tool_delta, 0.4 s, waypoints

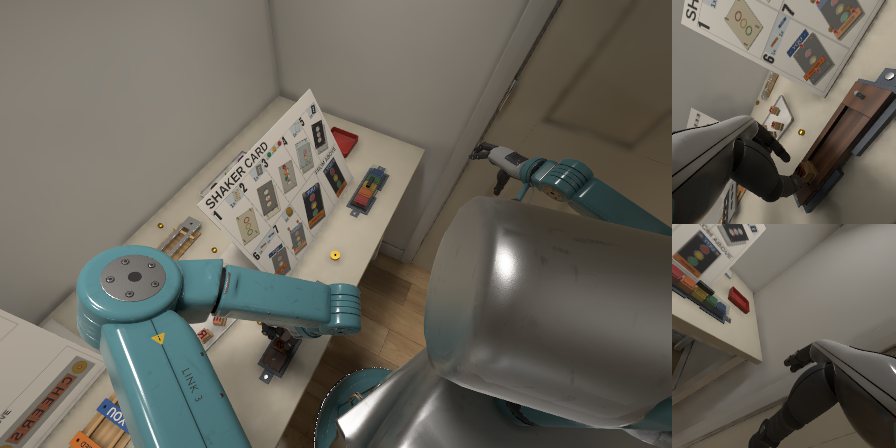R 431 597 561, 5 92 38, -46 -32 83, 96, tips 15 -12 123, 21 106 124, 4 106 125. L -90 665 141, -15 93 -34, 89 -2 -45, 13, tips 16 -27 124, 16 -66 126, 7 -44 64. Base. Camera 1528, 4 84 54, 100 -4 0

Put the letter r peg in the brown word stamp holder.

R500500500t500500500i500500500m500500500 L502457398511514544501t500500500i500499500m500502507 B500500500
